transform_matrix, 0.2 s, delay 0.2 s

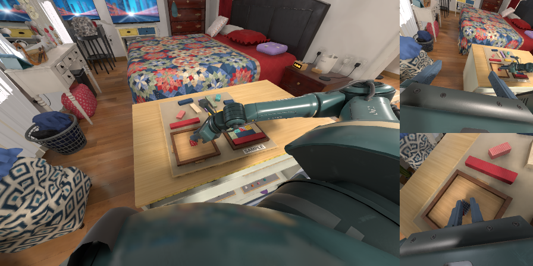R 439 -211 854, 56 36 -75, 54 -84 0, 18. L 222 295 1209, 85 -29 -45, -33 -94 -1, 110. Base. Head -30 46. Camera 99 -40 1258, 60 -35 -72, -50 -87 0
right matrix: 0.626 0.542 0.560 0.439 0.404 -0.840 0.362 -0.211 0.667 0.000 -0.745 0.854; gripper: 0.018
left matrix: 0.418 -0.328 0.847 0.222 -0.152 -0.945 -0.291 0.295 0.895 -0.007 -0.445 1.209; gripper: 0.110
base: 0.000 0.000 0.000
head: -0.521 0.800

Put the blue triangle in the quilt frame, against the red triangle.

right matrix: 0.623 0.549 0.558 0.437 0.409 -0.836 0.366 -0.208 0.667 0.000 -0.745 0.848; gripper: 0.029
head: -0.520 0.800
